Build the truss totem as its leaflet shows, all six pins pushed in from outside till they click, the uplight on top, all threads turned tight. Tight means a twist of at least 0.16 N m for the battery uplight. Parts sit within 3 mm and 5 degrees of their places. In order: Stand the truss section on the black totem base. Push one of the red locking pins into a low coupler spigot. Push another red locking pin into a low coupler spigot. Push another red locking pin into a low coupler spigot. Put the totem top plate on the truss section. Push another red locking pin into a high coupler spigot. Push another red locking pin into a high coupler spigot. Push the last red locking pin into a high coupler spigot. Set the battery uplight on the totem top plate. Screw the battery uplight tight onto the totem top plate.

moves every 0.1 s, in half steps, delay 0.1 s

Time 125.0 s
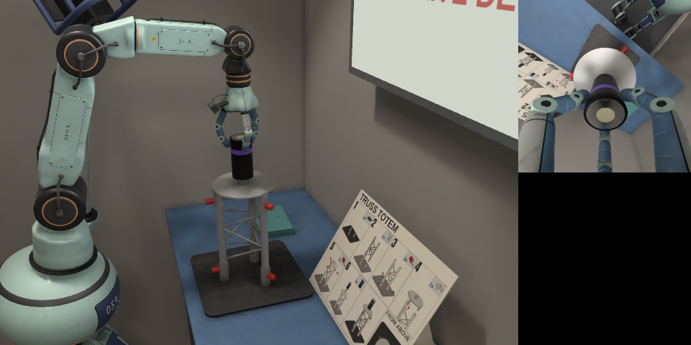C524 R486612551500600500477500597052t500467646i530517646m470518646e402547528

R500500500500620500500
R502500499498620501500
R502500499498620501500i487496497
R502500499498618499500
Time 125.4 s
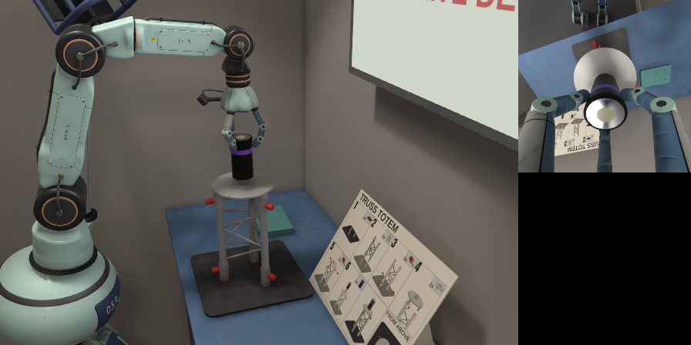C524 R486612551500600500561500579052t500467646i530517646m470518646e402547528

R500500500498618499500
R500500500499618498500
R501500498499618498500
R501500498498620501500
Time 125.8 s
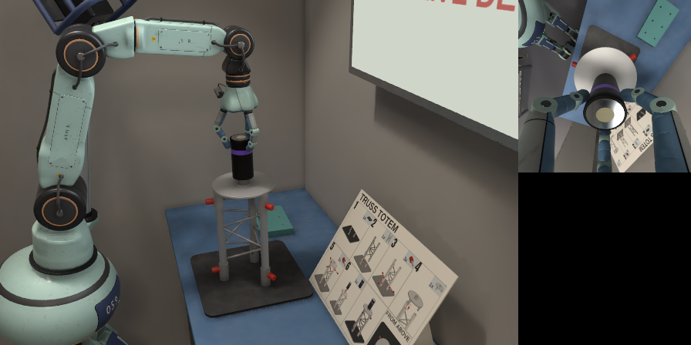C524 R486612551500600500600500503052t500467646i530517646m470517646e402547528

R501500498498620501500
R501502498500620500500
R499502498499620498500
R499500498498618501500
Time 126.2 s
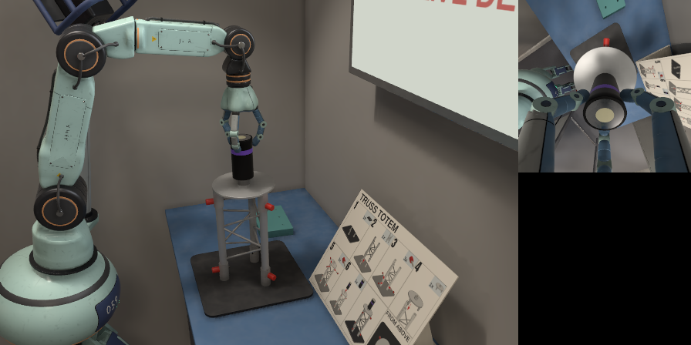C524 R486612551500600500565500424052t500466646i529517646m469517646e402547528

R500500500498616501500
R500502500498618501500
R500502500498620501500
R499500498498620501500
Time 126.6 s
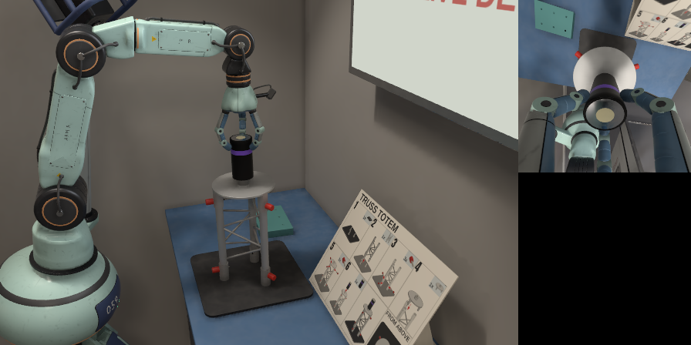C524 R486612551500600500483500401052t500467646i529517646m469517646e402547528

R498500499498620501500
R498502501500602500500
R498502501500554500500
R498500499500516500500
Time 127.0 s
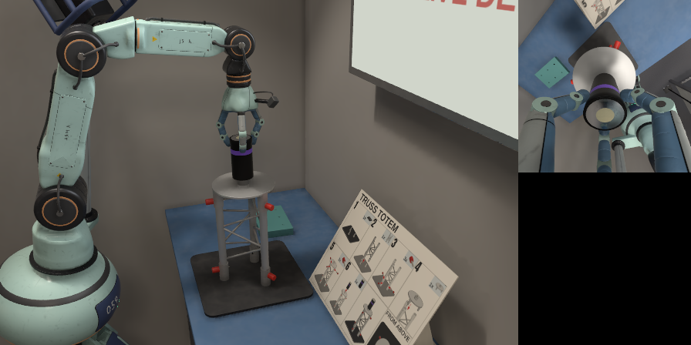C524 R487612551500600500415500447052t500467646i529517646m469517646e402547528

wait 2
Rt500505499i493498498m507496498
Rt500501500i499500500m501499500
Rt500498500i501501500m499501500
Rt500497500i503502500m497502500
Rt500496500i504503500m496503500
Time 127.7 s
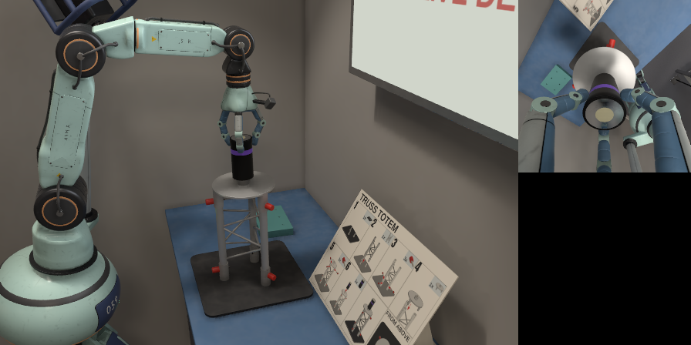C524 R486612551500600500411500454055t500465647i530517646m468517647e402547528

Ri503502500m498502500
Rm499501500
hold
R501500502500482500500i501500500
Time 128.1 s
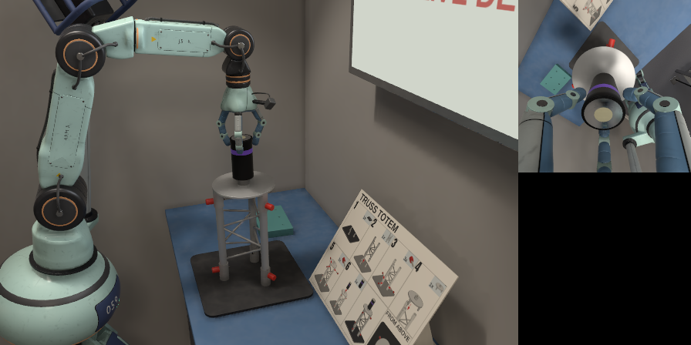C524 R486612551500600500411500454062t500461647i534520646m465519647e402547528

R501500502500436500500t500499500
R500500500500398500500m500501500
R500500500500384500500
R500500500500382500500
